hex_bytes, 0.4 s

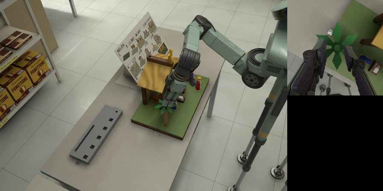R 47 906 784, -34 94 -3, -7 0 100, 32. Base. Camera 1142, -5 74 67, 100 7 0

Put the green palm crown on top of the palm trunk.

6E745A62B7A48247FC802800800800
